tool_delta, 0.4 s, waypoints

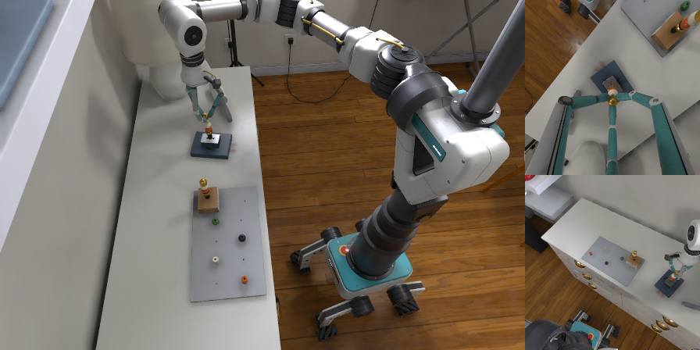R -185 733 719, 0 100 1, -95 0 -33, 14, tips 0 -12 199, 11 7 199, -12 7 199. Camera 1689, -1 83 56, 100 1 0

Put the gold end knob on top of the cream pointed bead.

R501500519500501500486t500510497i487494495m515491494
